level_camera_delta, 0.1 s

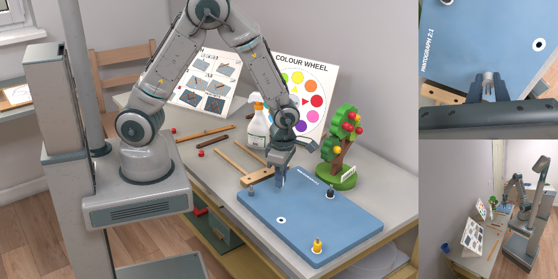R 179 777 1040, 0 100 1, -47 1 -88, 18. Camera 852, -2 52 86, 100 4 0

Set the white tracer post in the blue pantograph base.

R494503445499488500482
